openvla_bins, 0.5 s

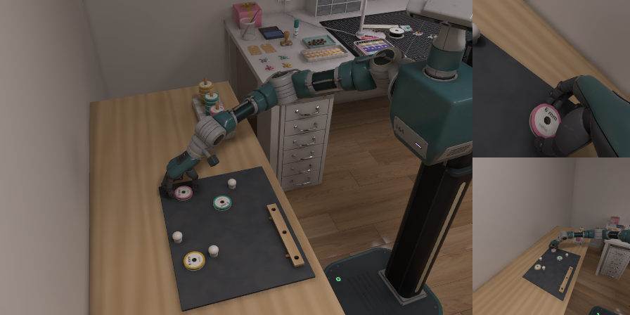R -168 105 1319, 2 77 64, -96 20 -22, 51, tips 15 11 125, 24 77 126, 7 78 125, -10 40 65, -21 40 59. Base. Camera 948, -3 -76 -64

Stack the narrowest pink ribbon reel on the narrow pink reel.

134 88 126 128 128 128 95 128 130 127 127 127 127 128 127 127 128 128 125 128 128 126 128 128 128
